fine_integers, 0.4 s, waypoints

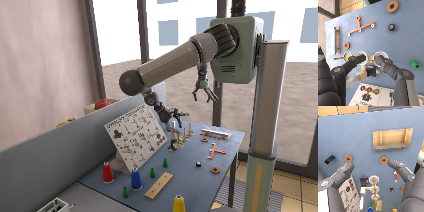R 324 -302 247, 0 0 -100, -100 0 0, 69, tips 0 -44 145, 23 103 129, 0 43 147, -23 100 132. L 311 100 200, -45 -39 -80, 7 88 -47, 20, tips 0 20 145, 23 -99 133, 0 -18 146, -23 -100 131. Base. Camera -169 1039 701, 51 -80 -33, -85 -52 -5
32374,-30218,24710,22199,-22174,-22,6923,0,-4442,14483,2303,10253,12930,0,4251,14669,-2303,9985,13162,31094,10048,20013,-2559,-26143,6370,1975,0,1951,14517,2303,-9869,13260,0,-1794,14642,-2303,-10039,13118,0,0,0

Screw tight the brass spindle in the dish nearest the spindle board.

32373,-30229,24706,22200,-22175,-19,6916,0,-4404,14483,2303,10200,12959,0,4256,14670,-2303,10306,12853,31483,8863,19299,-6861,-28514,2997,2002,0,1938,14521,2303,-10271,12858,0,-1748,14650,-2303,-10349,12903,-2,1,1
